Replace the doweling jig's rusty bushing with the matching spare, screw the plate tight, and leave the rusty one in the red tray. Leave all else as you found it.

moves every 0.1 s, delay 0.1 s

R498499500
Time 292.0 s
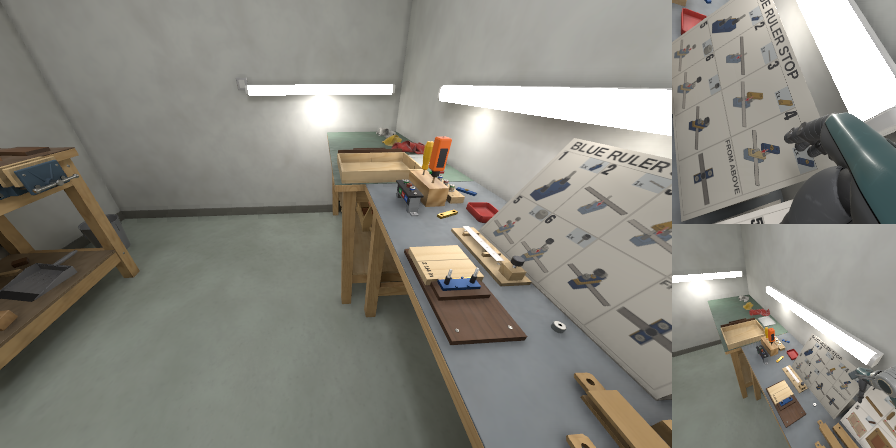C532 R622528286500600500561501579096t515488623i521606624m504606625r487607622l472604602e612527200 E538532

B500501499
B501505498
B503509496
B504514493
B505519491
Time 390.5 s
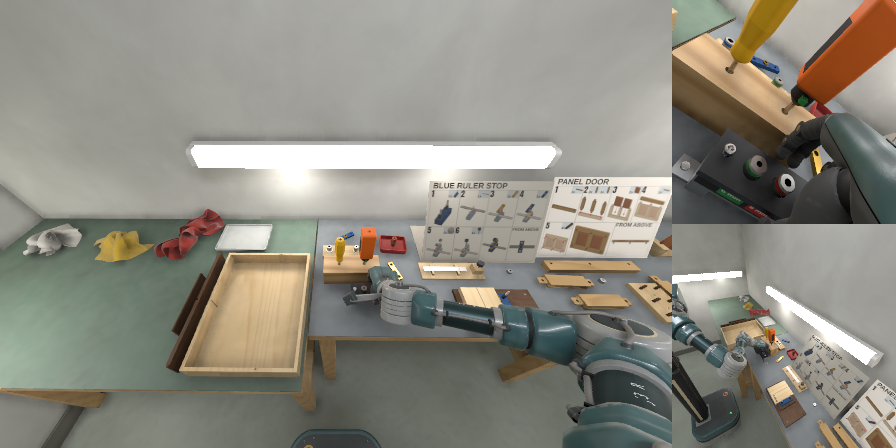C545 R530662338500599513501487599056t515511624i524582626m506582626r490541562l479540556e604595275 E500545

R498475499499500500500i500501500
R497465498495500500500r500500502
R495460496492500500500r500500502l500500501
R493460495491500500500e501479513
R491458495493499500500r500499501l501500501e500479513
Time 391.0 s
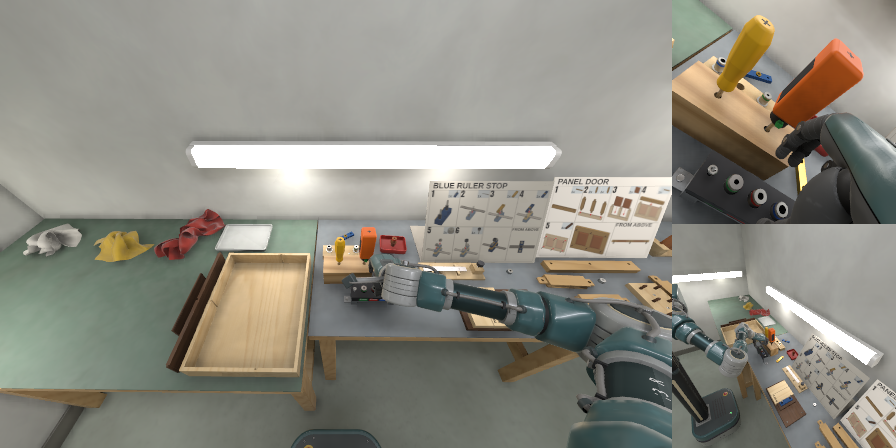C545 R529646337500600505501495600058t515510624i524583626m506583626r490541565l478540558e606589278 E500545

R490454496r500499501e498481512
R489453500e496483513
R488454507e491483517
R488460512
R490471511
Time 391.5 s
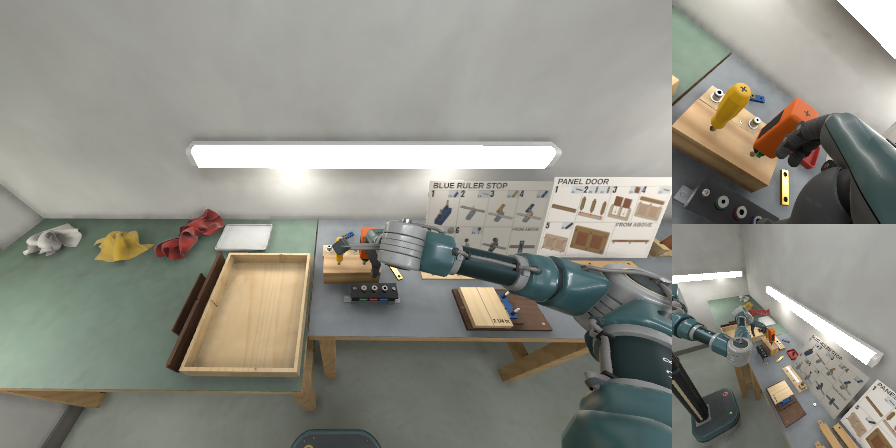C545 R524622338500600501500499600058t515510624i524583626m506583626r490540566l479540559e604579286 E500545

R494484507
R497493502
hold
hold
R499500499
hold
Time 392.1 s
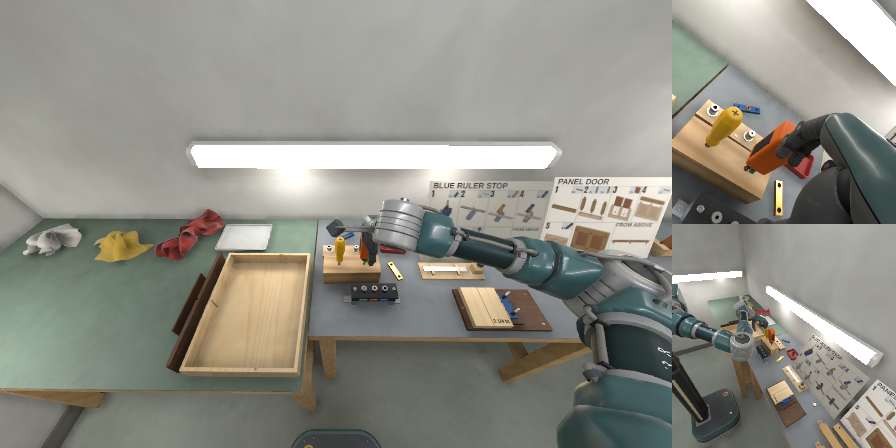C545 R522616341500600501500499600058t515510624i524583626m506583626r490540566l479540559e601576289 E500545

hold
Rt500498500i500504500m500501500r500500501
Rt500491501i499510501m500507501r500498512l501498505
Rt500484500i498518500m499515501r498512541l500500526
Rt501482499i498517499m498519500r497539553l497522545
Rt501487498i498510498m498515499r497564538l492559538
Ri499504499r500547515l493562514
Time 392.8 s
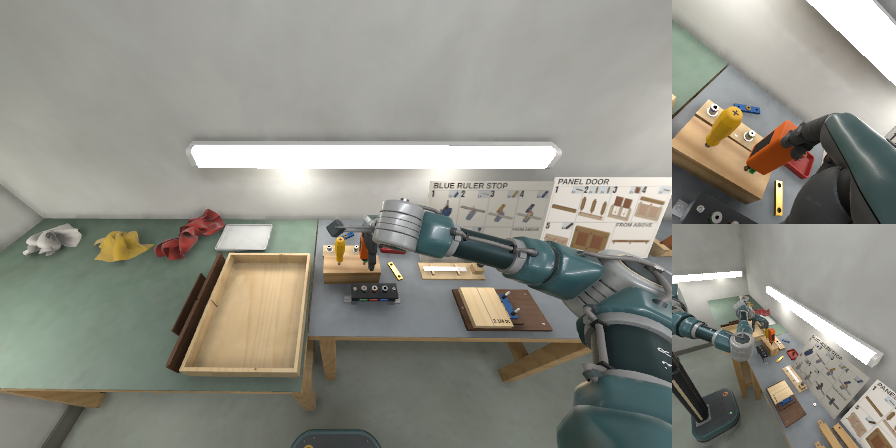C545 R522616341500600501500499600091t515494625i522602626m505598627r488552609l479541589e601576289 E500545

Rr501524500l496539496
Rr500512498l499514494
R499499501t500502501i500497501m500498500r500502498l500488504
R500500510500500499500t500508502i500492501m500492500r500494499l500494503
R500500521t500512501i500489500m500489499r500489500l501496502
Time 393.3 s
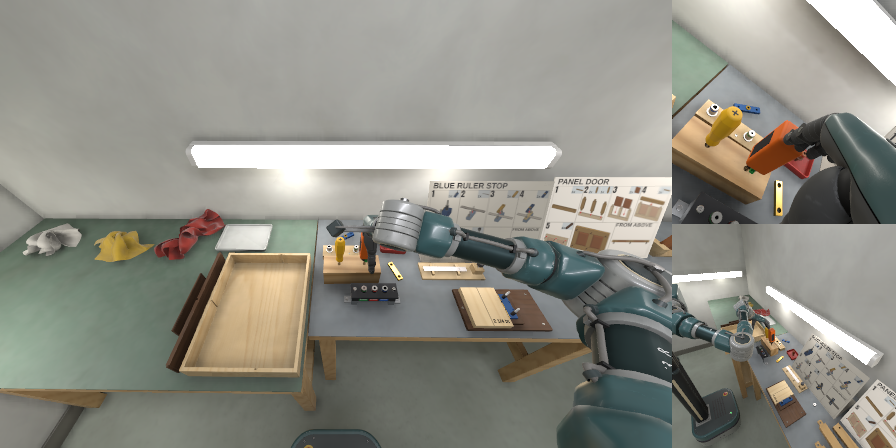C545 R522616341500600501500499600096t515488623i521603625m504605626r488604622l472599605e601576290 E500545

R501501535499500498500t500513500m500489499r500488500l501497502
R502501543499500497500t500509500i500496498m500488500r500488500l501490502
R502501539i500494499m500488500r500491500l500491502e488496512
R501500527501499499500t499504498i500495500m500495500
R501499513501499499500t499508499i500495500m500496500
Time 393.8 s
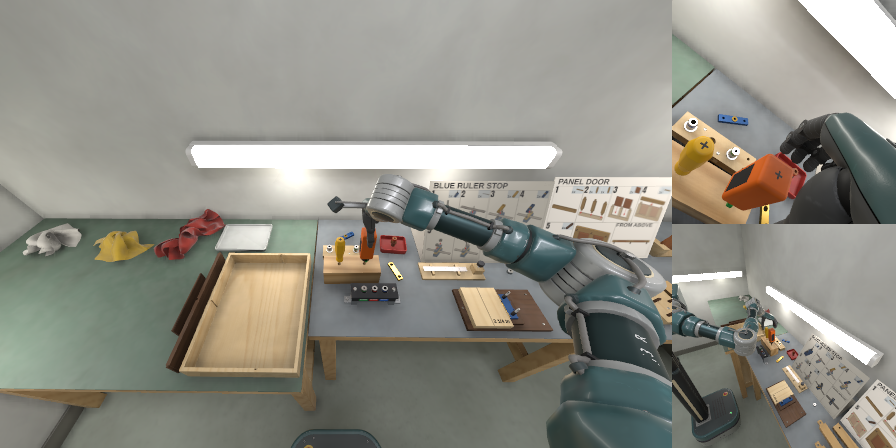C545 R524617359503600499500501600070t516504625i521590625m504587625r488585622l473586609e595575295 E500545

R500499503t500504500i500495500
Ri500499500m500499500
Rt501506500i500496500m500498500
Rt500502500i500499500m500499500
Rt500505500i500497500m500498500
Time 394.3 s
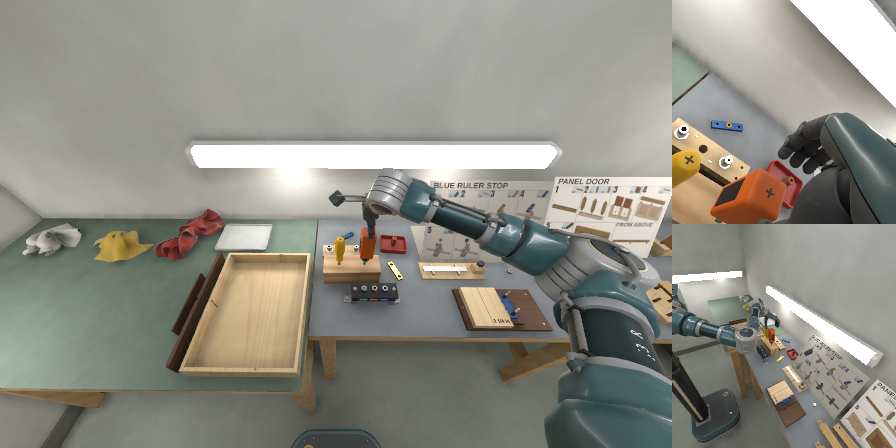C545 R524617363504600500499500600058t515510624i521583625m504583625r488583622l472585609e594575296 E500545

R498500498t500499500i501500500m500500501
Ri500501500m500501500
Ri500501500m500501500
hold
hold
R499509499t500501500i500499500m500499500r500498500l500499500
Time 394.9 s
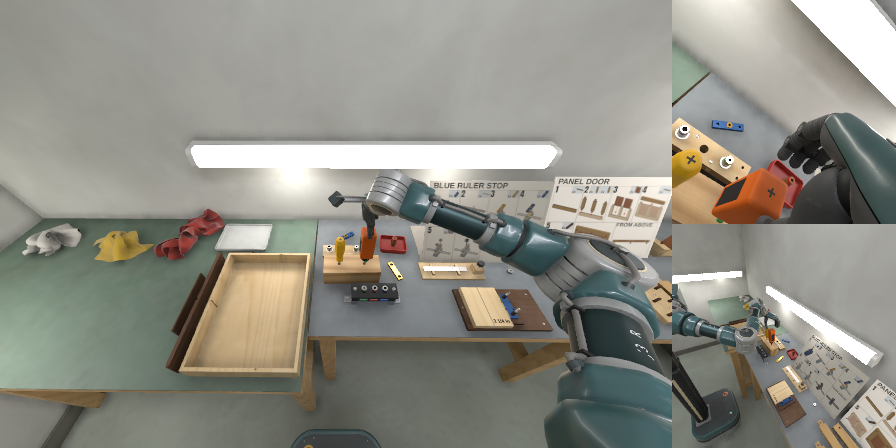C545 R524617362504600500499500600056t515512624i521582625m504583625r488583622l472585609e594575296 E500545

R499519499
R499527499
R499530499
R499528499
R499523498
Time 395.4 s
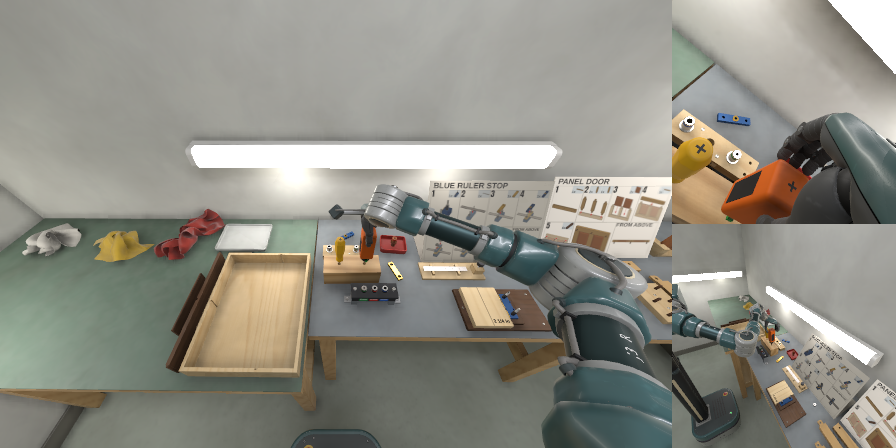C545 R524627363504600500499500600054t515512624i521582625m504582625r488582622l472584609e594580295 E500545

R499513498
hold
hold
R499499499
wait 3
R499499499
hold
hold
R499499499t500505500i500495500m500495500r500495500l500496500
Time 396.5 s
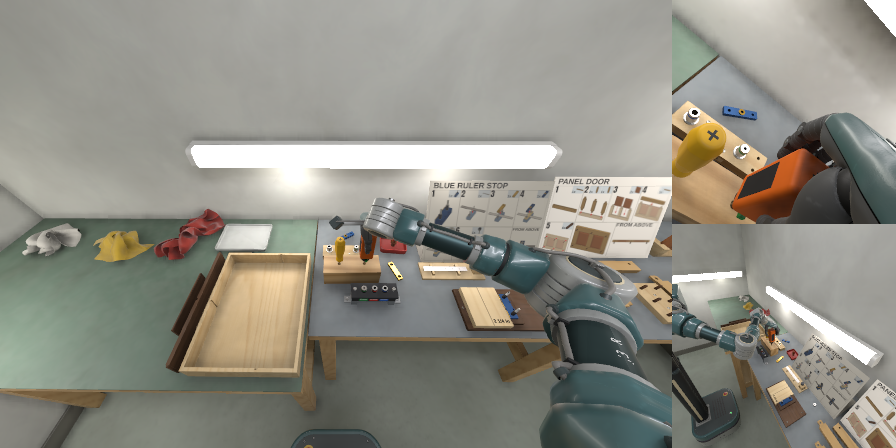C545 R524634362504600500499500600054t515512624i521582625m504582625r488582622l472584609e593583294 E500545

Re501497500
Ri500495500m500495500r500495500l500496500
Rt500504500i500495500m500495500r500495500l500496500
R499500499t500504500i500495500m500495500r500495500l500496500
Ri500495500m500495500r500494500l500496500
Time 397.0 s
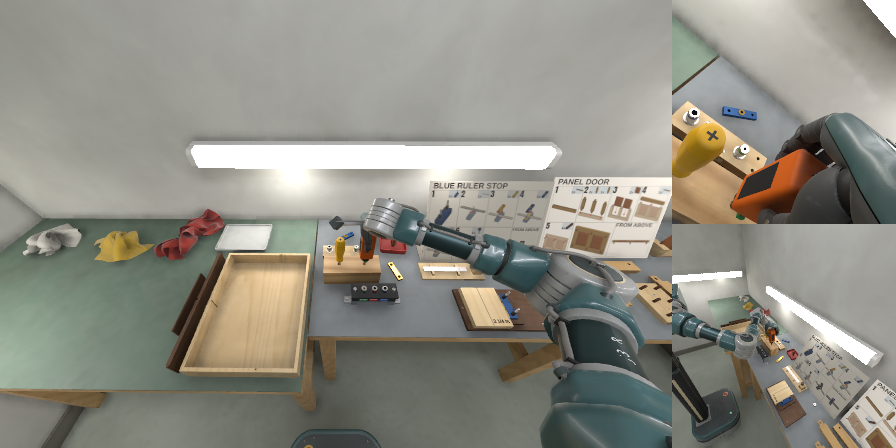C545 R524634362504600500499500600042t515518624i521574625m504574625r488574622l472578609e594583294 E500545

Rt500499500i500495500m500495500r500495500l500495500
Rt500512498i500494499m500497499l500494500
Rt502527493i500489497m500495498
Rt503538487i499485495m500493497
Rt503535488i499483495r500494498
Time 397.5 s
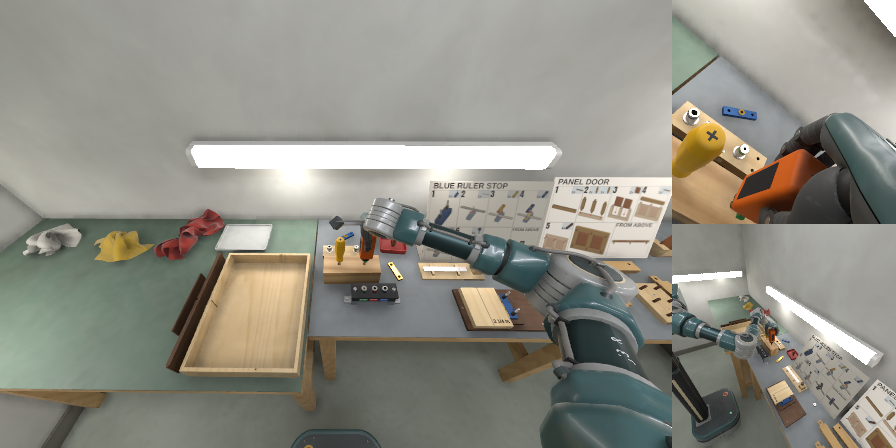C545 R524634363504600500499500600037t516520624i521572625m504572625r488570622l472570609e593583294 E500545

Rt503534489i499480495m500489497r500493498l500498500
hold
Rt502534489
hold
R499492499
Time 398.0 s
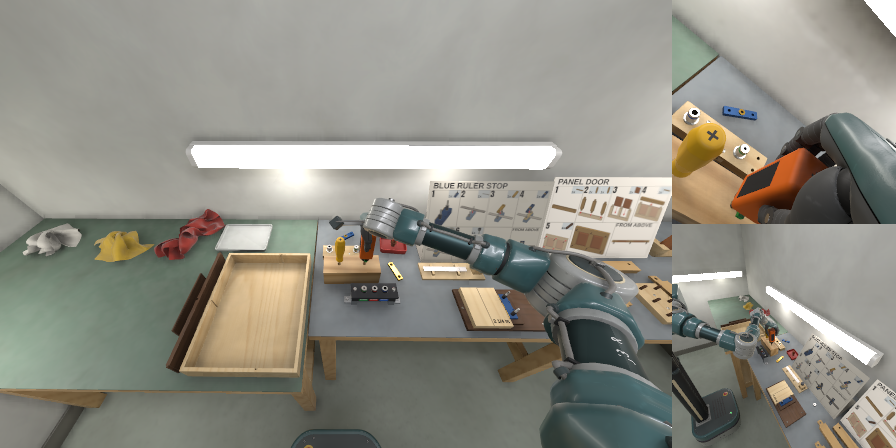C545 R524634363504600500499500600036t517521624i520572625m504572625r487568622l472568609e593583294 E500545

R499479499
R499463499
R499449499t500534488i500480494e503478505
R503449493e508476501
R510459482
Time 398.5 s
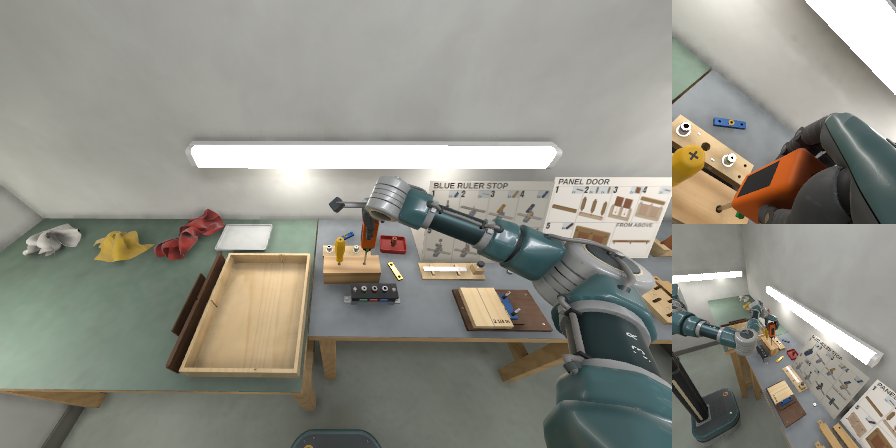C545 R524617362503600500499500600036t517521624i521572625m504572625r487568622l472568609e594577295 E500545

R519474471
R526485462501500500500
R529492457
R529495456501501499500
R524495462
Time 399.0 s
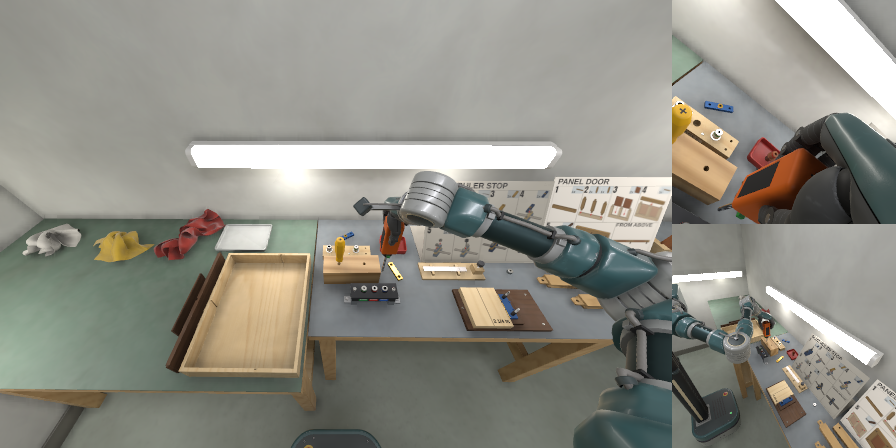C545 R537607345504600502499498600036t516521624i521572625m504572625r487568622l472568609e607571284 E500545

R517496471
R510497483500500500500t499534488
R504499493
hold
R498499499
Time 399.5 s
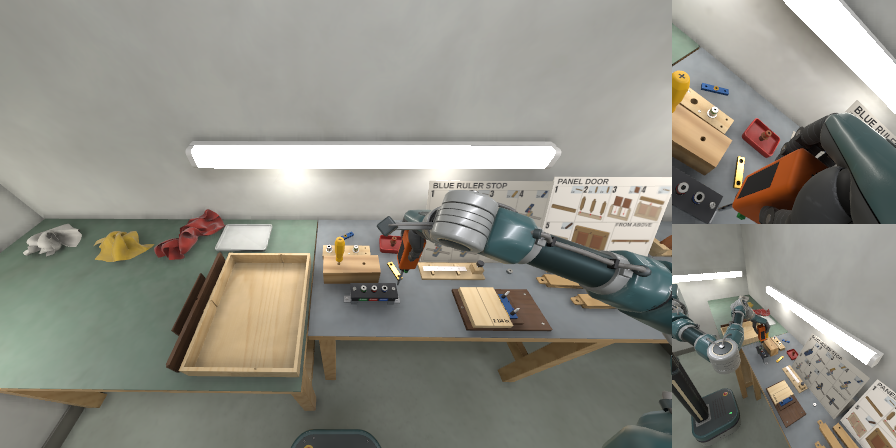C545 R544606334504600502500498600036t515521624i521572625m504572625r487569622l472568609e616568272 E500545

hold
R499503501
R500511506e501500499
R499517508499499500500
R499518506
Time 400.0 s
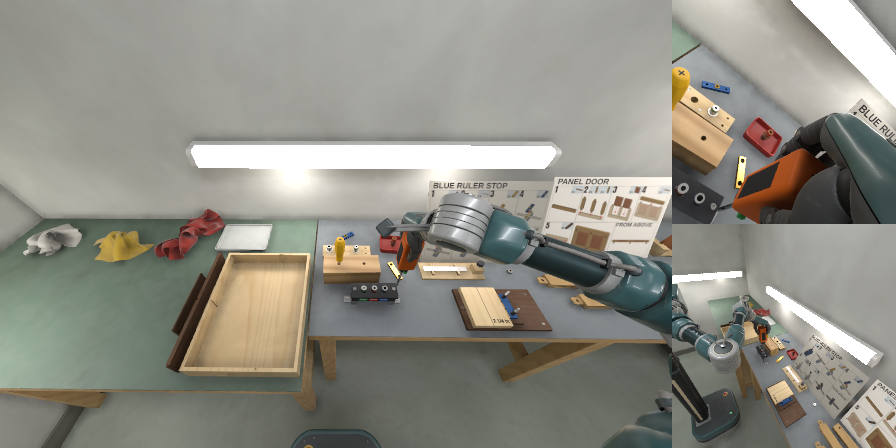C545 R544610336504600502500498600036t515521624i521572625m504572625r487569622l472568609e616568272 E500545

R499514502
R499505500
R498500499
hold
hold
hold
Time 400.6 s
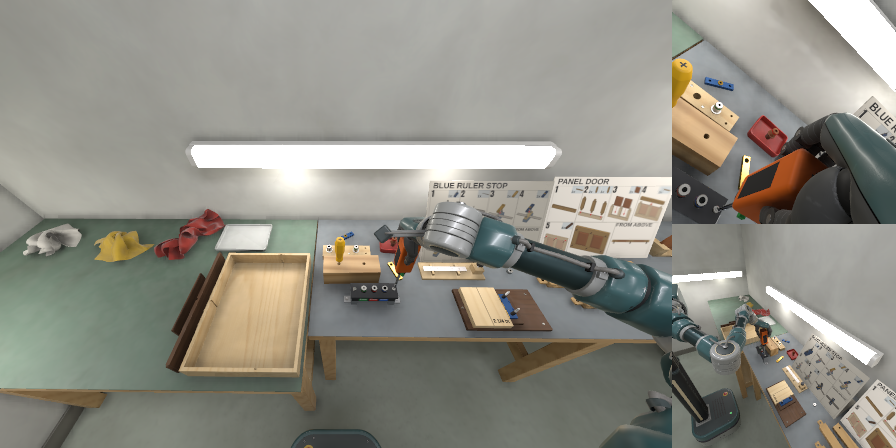C545 R544615338504600501499499600036t515521624i521572625m504572625r487569622l472568609e615571272 E500545

R499499499
R498502500
R498504500
R498505499
R499505499
R499505499
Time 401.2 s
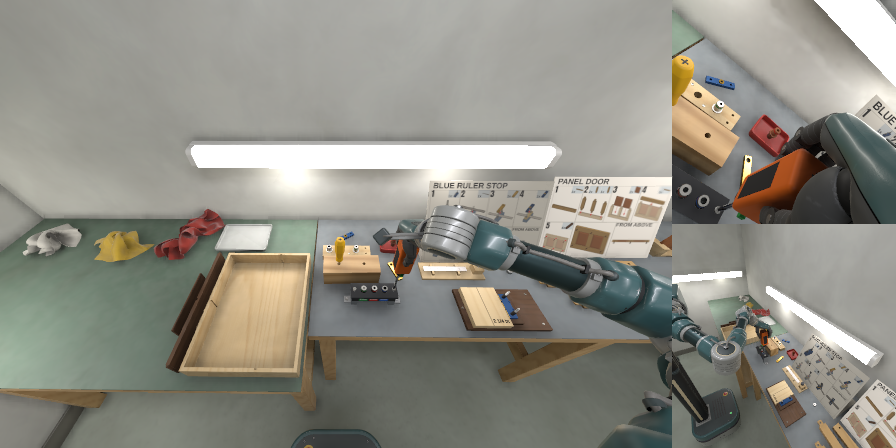C545 R544617338504600501499499600036t515521624i521571625m504572625r487569622l472568609e615571272 E500545

R499506499
R499506498500500500500
R499505498
hold
hold
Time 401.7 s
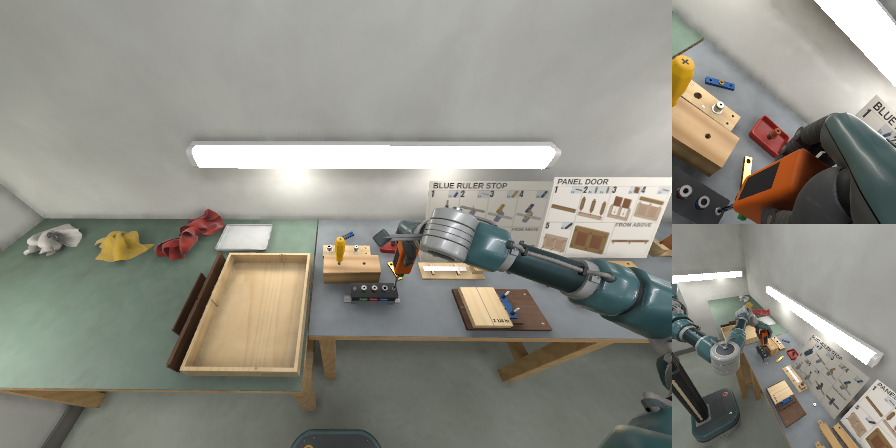C545 R544618339504600502499498600036t514521624i521571625m504572625r487569622l472568609e615572273 E500545

hold
hold
hold
hold
hold
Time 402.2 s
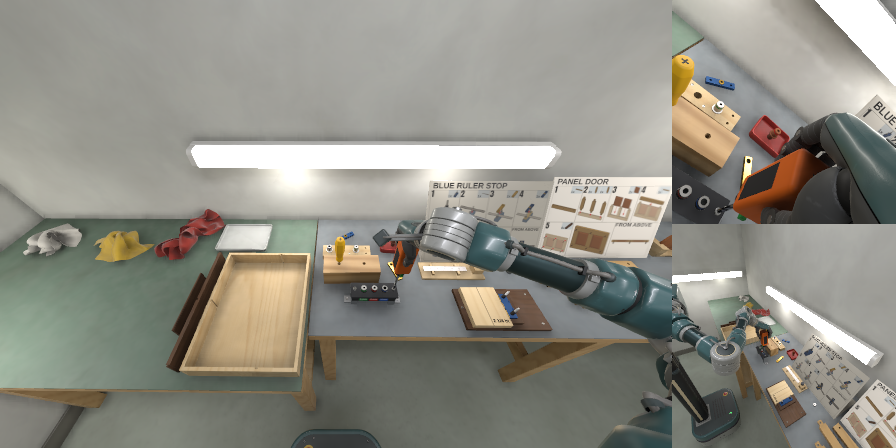C545 R544618339504600502499498600036t514521624i521571625m504572625r487569622l472568609e615572273 E500545

hold
hold
Rt503535489
R499504498
hold
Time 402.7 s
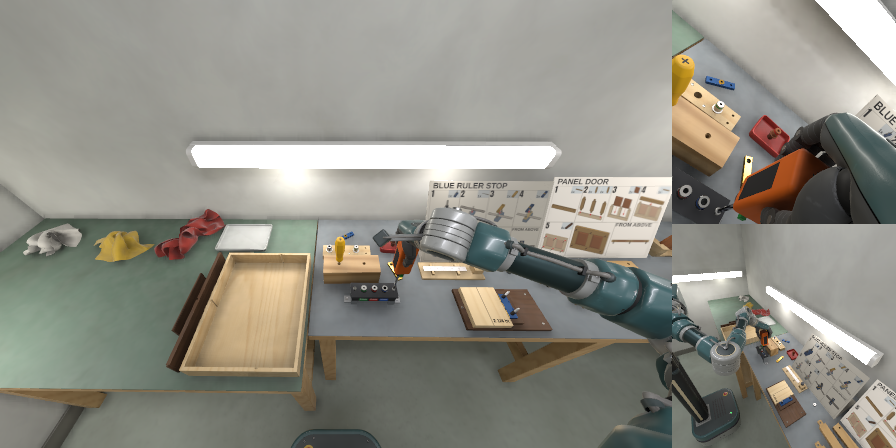C545 R544618339504600502499498600036t514521624i521571625m504572625r487569622l472568609e615572272 E500545

R499505498
hold
hold
hold
hold
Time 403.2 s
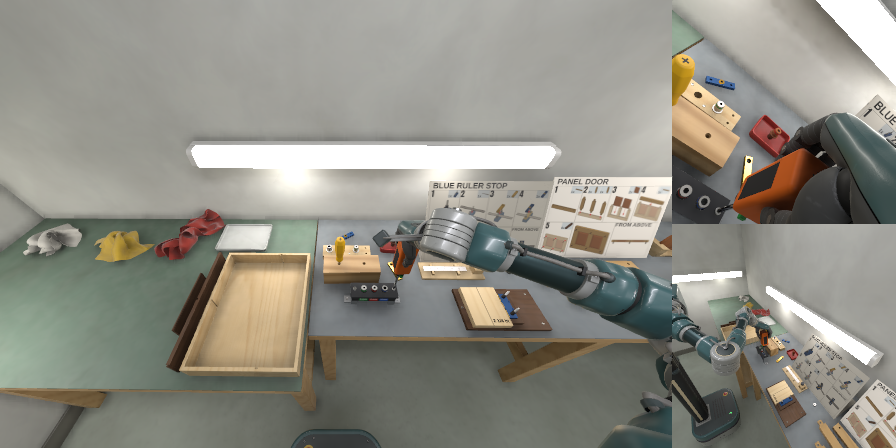C545 R544618339504600502499498600036t514520624i521571625m504572625r487569622l472568609e615572272 E500545

hold
hold
R499505498
hold
hold
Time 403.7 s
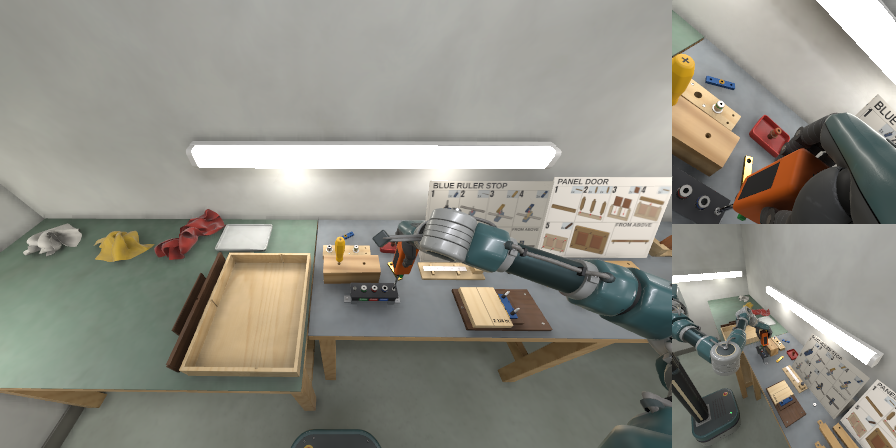C545 R544618339504600502499498600036t514520624i521571625m504572625r487569622l472568609e615572272 E500545

hold
hold
hold
hold
hold
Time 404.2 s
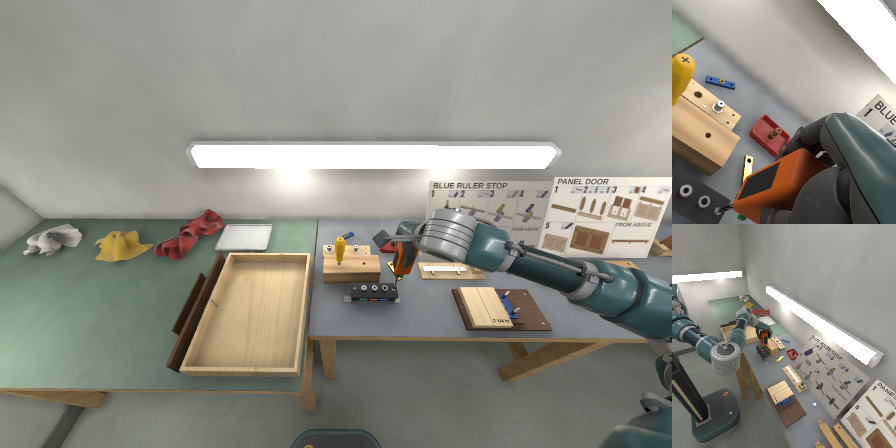C545 R544618339504600502499498600036t514520624i521571625m504572625r487569622l472568609e615572272 E500545

R499505498
hold
hold
hold
hold
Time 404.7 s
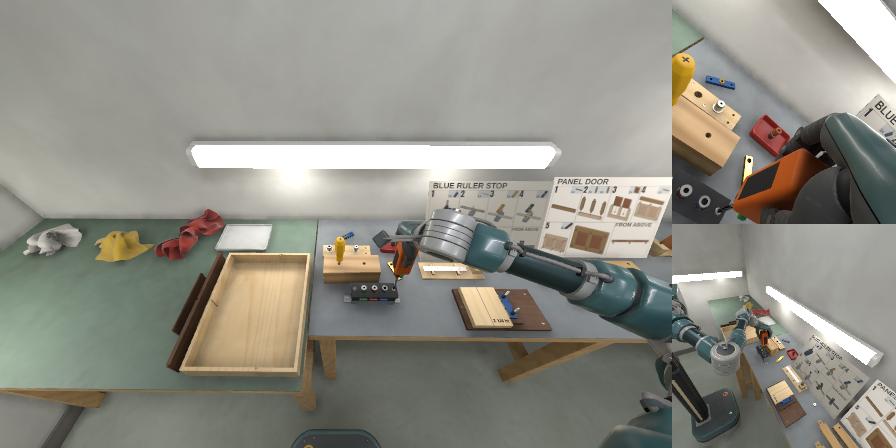C545 R544619339504600502499498600036t514520624i521571625m504572625r487569622l472568609e615572272 E500545

hold
Rt504535488m501489496
R499505498
hold
hold
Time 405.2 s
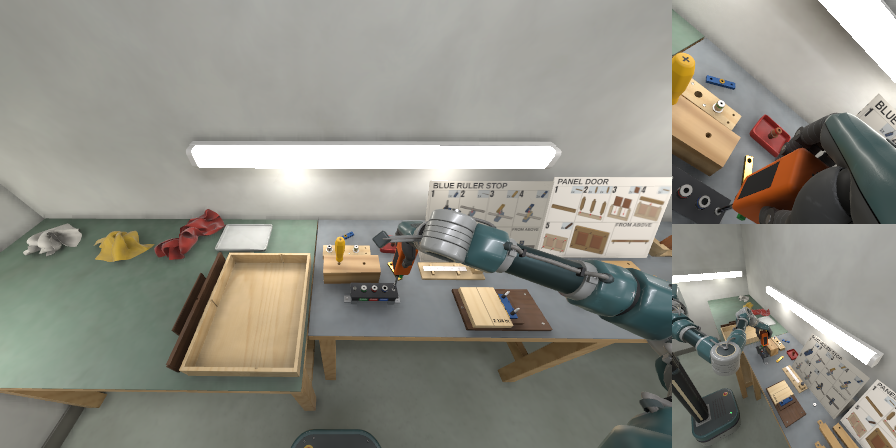C545 R544619339504600502499498600036t515520624i521571625m504572625r487569622l472568609e615572272 E500545

hold
hold
hold
hold
Rt509535488i498483495r501494498
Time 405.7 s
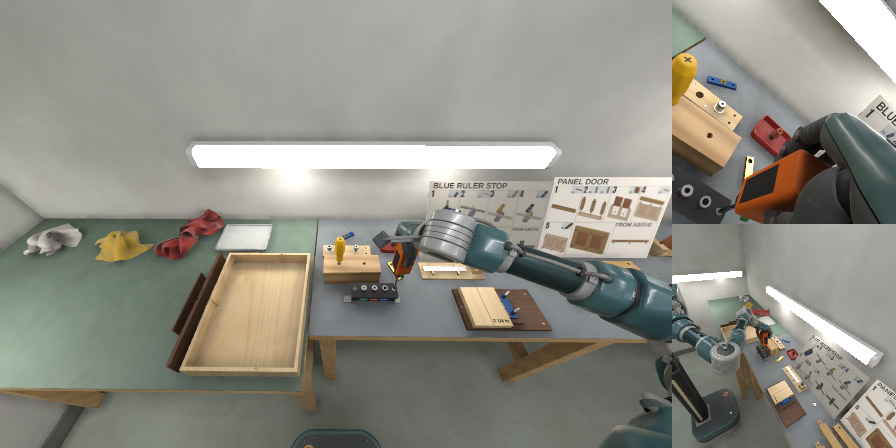C545 R544619339504600502498498600036t510520624i522570625m505573625r487570622l472568609e615572272 E500545

Rt513535488m499487496r502494498
Rt517536489i498485496
Rt521536488r501494499
Rt523537488i499487496r501494499
R501504499499501500500t524537487
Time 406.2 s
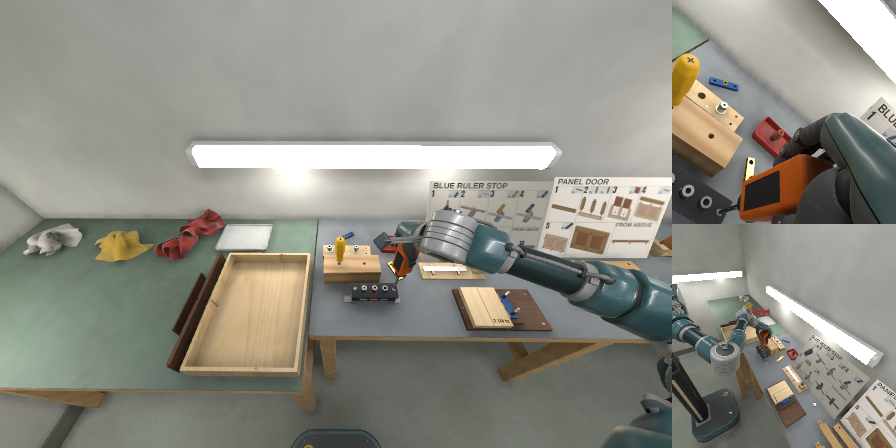C545 R544619339504600502497498600035t503520623i521567624m506574625r488570622l472568609e615572272 E500545

R501504499499494500500t525538487m498486496
R501504497500488500500t526538487
R501504497500486500500
R501504497500485500500
R500504497500484500500i498483495r500495499
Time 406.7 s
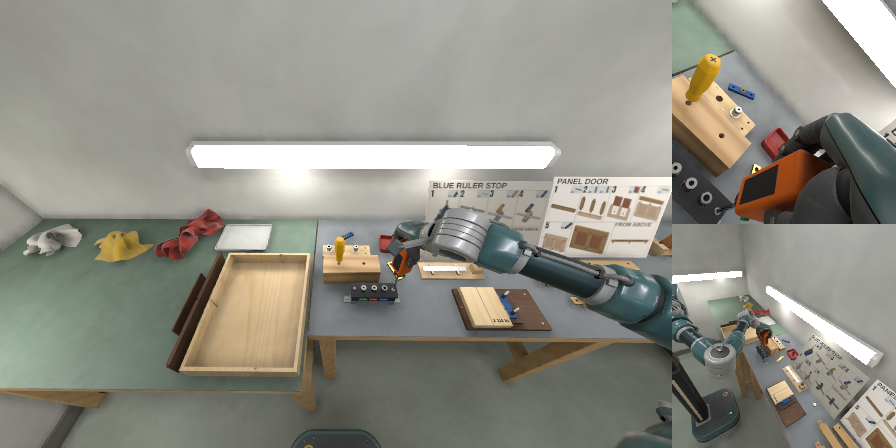C545 R544619338503600503476498597036t512520624i522570625m505573625r488567622l472568609e617571268 E500545

R499504498499484500500t517536487i498481495
R499504498499484500500
R500504497500486500500t511535487i498479494r501499500
R500504497500493500500t507534488m499488497r500502501
Rt504533489i499477494r500504501
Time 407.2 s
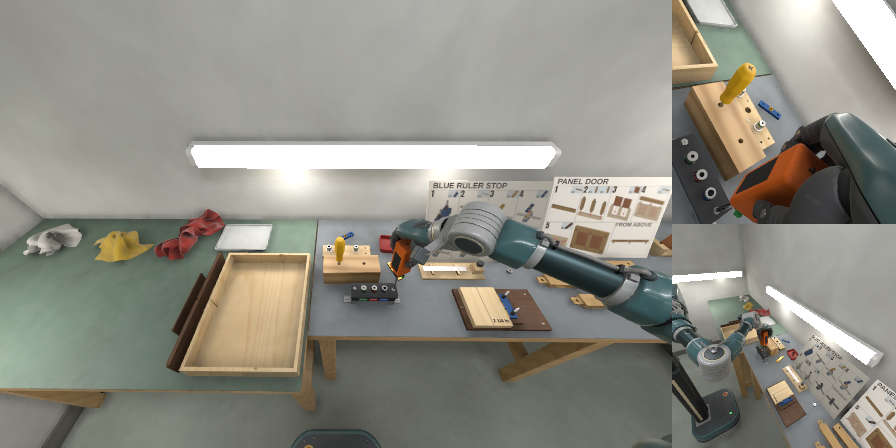C545 R544619338502600504448498586035t523522624i520573625m504572625r487563621l472568609e620569264 E500545

R499504498
Rt502533489r501505501
R500504498500499500500t501532489m501489496r501503501
R500504498500493500500
R499504498499489499500
R499504498499492499500t498532489r501500500
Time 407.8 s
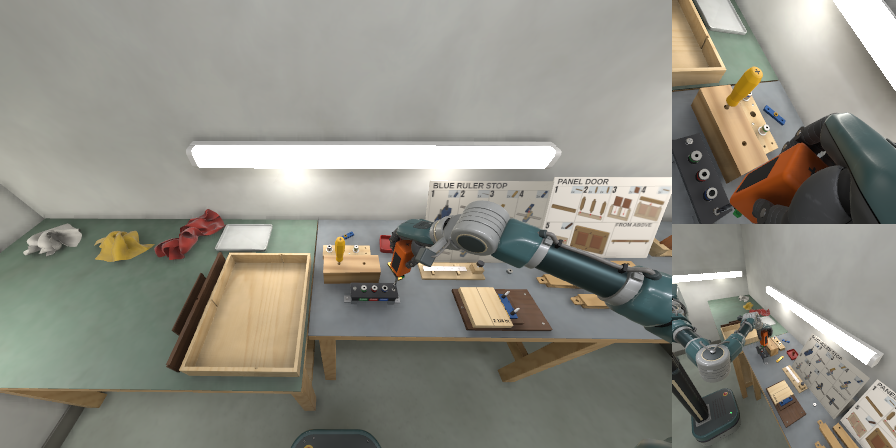C545 R545619338501600504442498582035t524523624i520574626m503571625r488566622l472568609e620568263 E500545

Rt496532489r500497499
R500504498
Rt495532489m501490497
R500502498
R500494498t494532489r501498499
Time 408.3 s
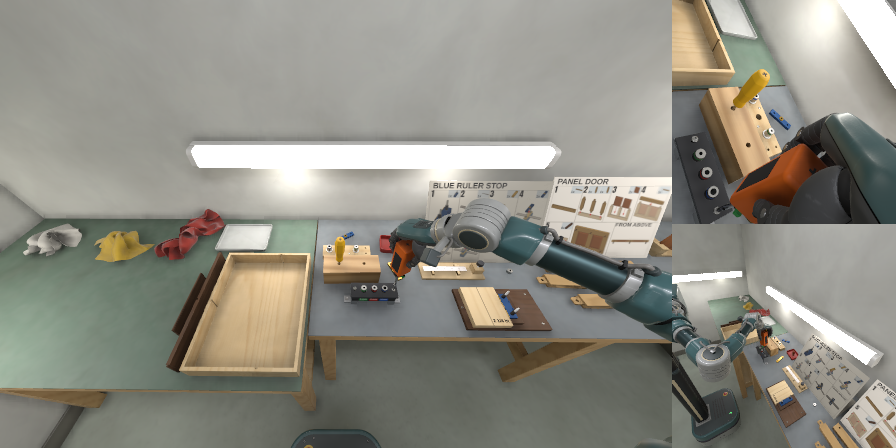C545 R544619338502600504438498579035t523523624i519573626m503571625r487566622l472568609e620568263 E500545

R498487498
R494482498501502500500t495533489r501496499
R489484498500505500500i500478494r501494498
R482490498500510500500e494498514
R476496500500515500500
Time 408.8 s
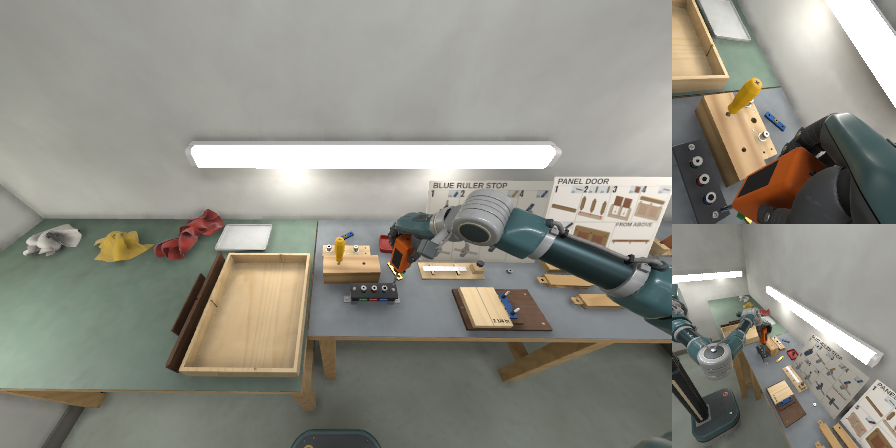C545 R542613337502600503443499582036t517521624i520572626m504571625r488567622l472568609e619567264 E500545

R473498500500517500500
R472498499500517500500
R471497499500517500500t497535488i501480494
R472497499500517500500
R472497500500517500500
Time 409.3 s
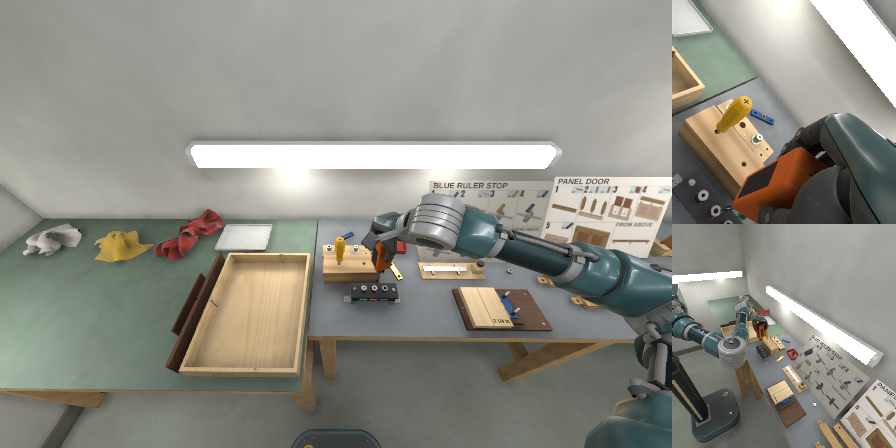C545 R528612337503600502471499596036t516521625i521571625m504572625r488568622l472568609e611570279 E500545

R473497499500517500500
R475498499500516499500
R480500499500514499500
R487506499500508500500
R493509499
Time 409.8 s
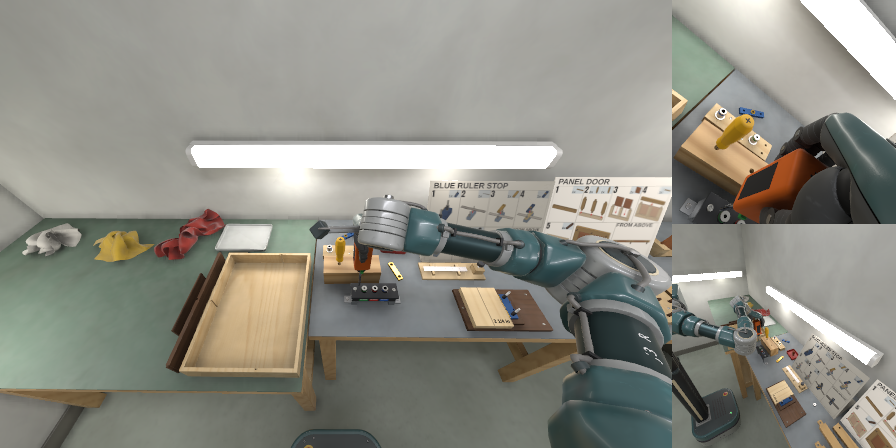C545 R516612338503600501499499600036t515520625i521571625m504572625r488568622l472568609e596575294 E500545

R497506498
hold
hold
R498499499
hold
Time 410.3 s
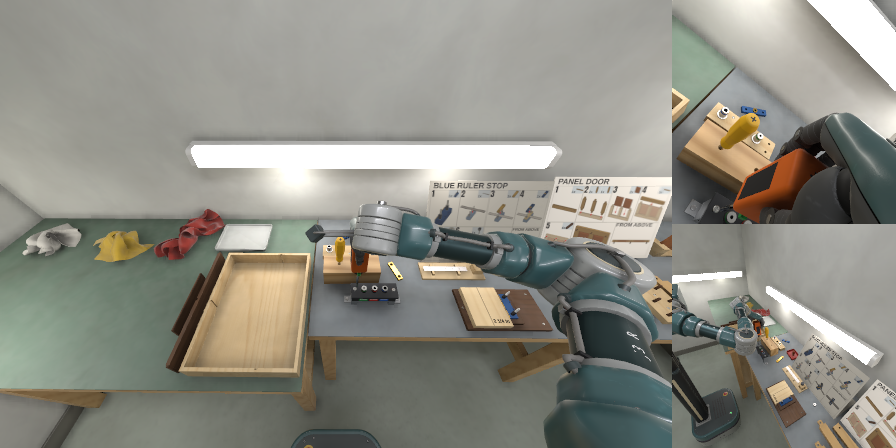C545 R515615338503600501500499600036t515520625i521571625m504572625r488568622l472568609e594576295 E500545

Re501496500
Rt501535488r501494498
R499499499
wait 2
R497499499
R495500500
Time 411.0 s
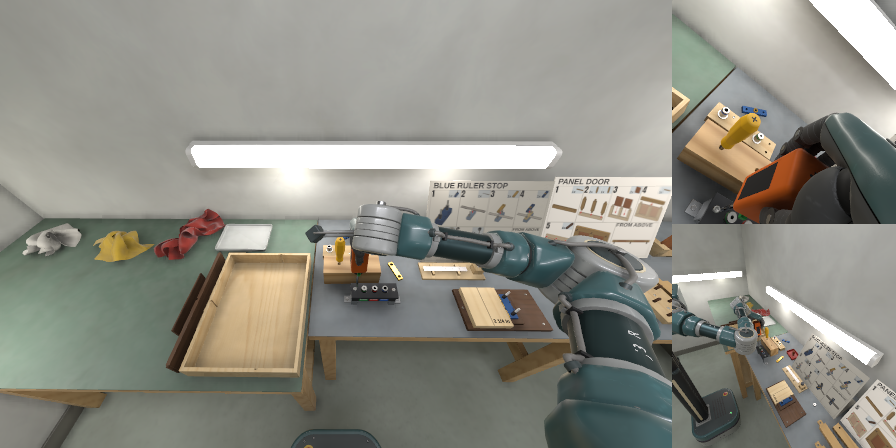C545 R515615338503600501500499600036t515520625i521571625m504572625r488568622l472568609e594576296 E500545

hold
hold
R499499498
hold
hold
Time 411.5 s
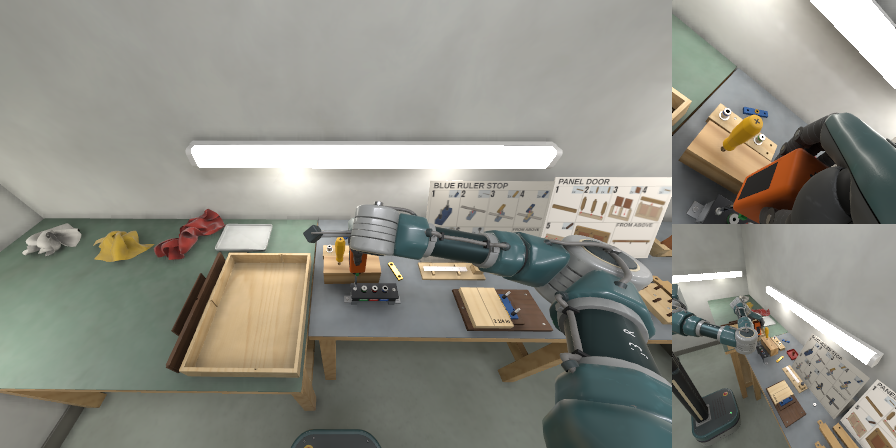C545 R514616338503600501500499600036t515520625i521571625m504572625r488568622l472568609e594576296 E500545

hold
R498500499
R498502499
R499504499
R499505499
R499506499
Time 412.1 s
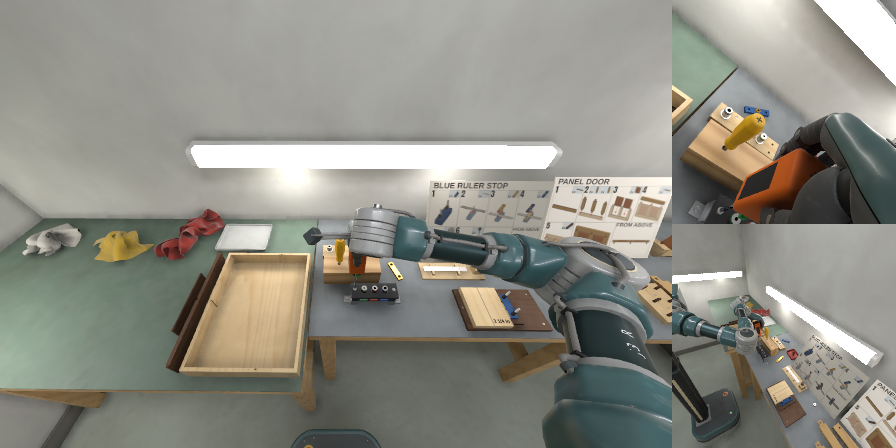C545 R514617338503600501500499600036t515520625i521571625m504572625r488568622l472568609e593577296 E500545

R499506499t502535488i499481494m501490497
hold
R500506499
hold
hold
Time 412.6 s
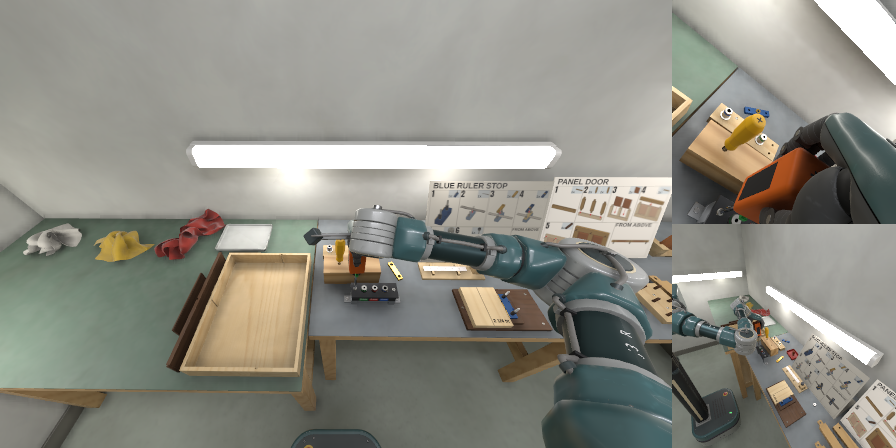C545 R514618339503600502500498600036t515520624i521570625m505572625r488568622l472568609e594577297 E500545

hold
R499505498
hold
hold
hold
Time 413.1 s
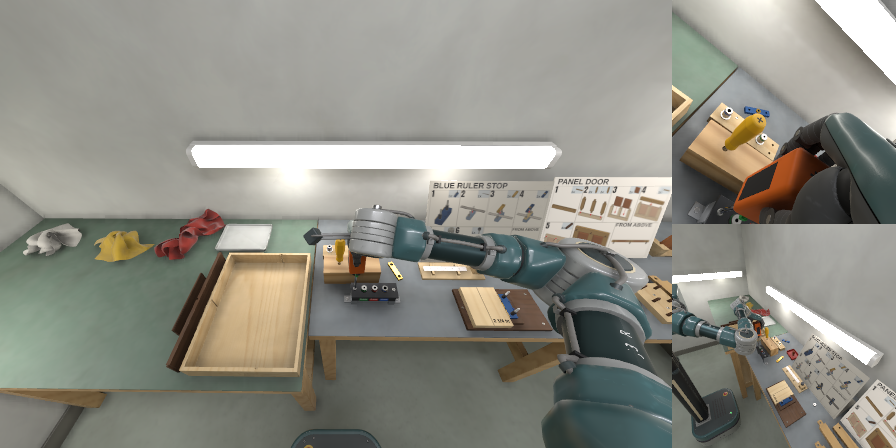C545 R514618339503600502500498600036t515520624i521570625m505572625r488568622l472568609e593577297 E500545

hold
Rt503536488i499482495r500495499
hold
hold
hold
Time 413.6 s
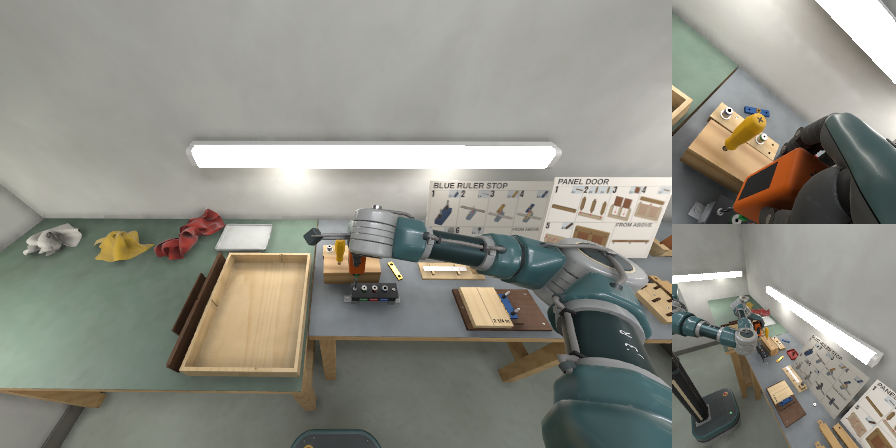C545 R514618339503600502500498600036t515520624i521571625m505572625r488568622l472568609e593577296 E500545

hold
hold
R500505498
hold
hold
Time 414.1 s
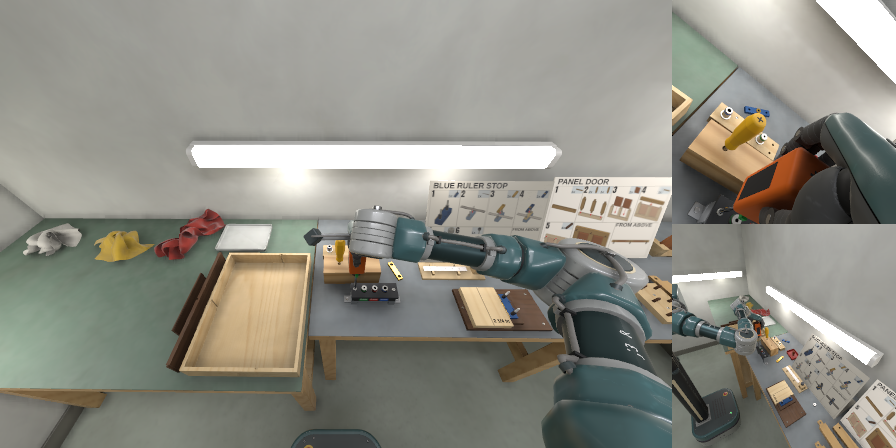C545 R514618339503600502500498600036t515520624i521571625m505572625r488568622l472568609e594578296 E500545

hold
R499505498
hold
hold
R500505498
